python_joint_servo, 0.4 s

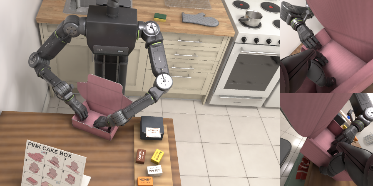R joints 4 43 -27 121 57 -68 -29, 372 -151 846, -1 -4 -100, 38 92 -4, 30, tips 13 21 104, 18 63 105, 4 64 105, -10 63 102, -23 62 92. L joints 63 19 -90 74 106 -62 -70, 440 -17 835, -10 2 -99, 41 91 -2, 47, tips 13 -8 104, 18 -68 105, 4 -67 104, -11 -70 102, -23 -71 91. Torso joints 771. Base. Camera 1424 27 2148, -69 9 -72, 2 99 10
right.servo_j([0.074, 0.755, -0.470, 2.105, 0.996, -1.194, -0.513])
right.gripper.move(0.030)
right.move_thumb(0.013, 0.021, 0.104)
right.move_index(0.018, 0.063, 0.105)
right.move_middle(0.004, 0.064, 0.105)
right.move_ring(-0.010, 0.063, 0.102)
right.move_little(-0.023, 0.062, 0.092)
left.servo_j([1.095, 0.332, -1.565, 1.286, 1.854, -1.085, -1.216])
left.gripper.move(0.047)
left.move_thumb(0.013, -0.008, 0.104)
left.move_index(0.018, -0.068, 0.105)
left.move_middle(0.004, -0.067, 0.104)
left.move_ring(-0.011, -0.070, 0.102)
left.move_little(-0.023, -0.071, 0.091)
torso.move(0.771)
base.move(0.000, 0.000, 0.000)

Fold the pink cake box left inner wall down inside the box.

right.servo_j([0.062, 0.772, -0.464, 2.098, 1.008, -1.187, -0.525])
right.gripper.move(0.011)
right.move_thumb(0.013, 0.025, 0.103)
right.move_index(0.018, 0.058, 0.104)
right.move_middle(0.004, 0.060, 0.105)
right.move_ring(-0.010, 0.061, 0.102)
right.move_little(-0.023, 0.058, 0.092)
left.servo_j([1.079, 0.326, -1.562, 1.261, 1.865, -1.087, -1.243])
left.gripper.move(0.046)
left.move_thumb(0.013, -0.010, 0.104)
left.move_index(0.017, -0.068, 0.105)
left.move_middle(0.003, -0.068, 0.105)
